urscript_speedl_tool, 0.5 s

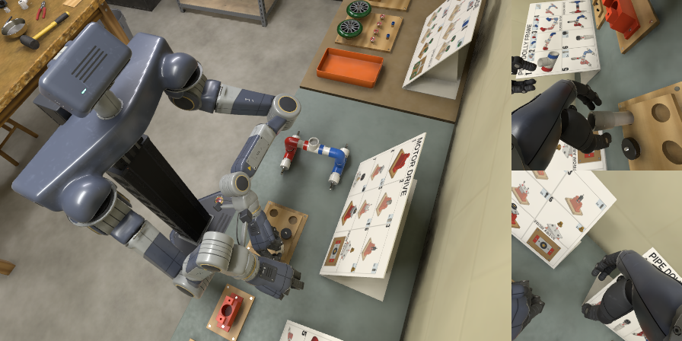R -80 859 161, 0 100 0, 96 0 -28, 50, tips 15 14 124, 24 79 125, 6 79 125, -10 41 66, -21 39 59. L -102 976 284, 50 87 -1, 2 0 100, 50, tips 15 -14 124, 24 -79 125, 6 -79 126, -10 -40 66, -22 -39 60. Base. Camera 1072, -14 87 48, 99 16 0

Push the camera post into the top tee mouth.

speedl(in_tool([0.000, 0.000, 0.000, 0.00, 0.00, 0.00]), a=5) # right
rq_move(121) # right
set_thumb([0.000, 0.000, 0.000]) # right
set_index([0.000, 0.000, 0.000]) # right
set_middle([0.000, 0.000, 0.000]) # right
set_ring([0.000, 0.000, 0.000]) # right
set_little([0.000, 0.000, 0.000]) # right
speedl(in_tool([0.000, 0.000, 0.000, 0.00, 0.00, 0.00]), a=5) # left
rq_move(174) # left
set_thumb([-0.001, -0.013, 0.000]) # left
set_index([0.000, 0.016, 0.000]) # left
set_middle([0.000, 0.020, 0.000]) # left
set_ring([0.000, 0.000, 0.000]) # left
set_little([0.000, 0.000, 0.000]) # left
set_base([0.000, 0.000, 0.000])
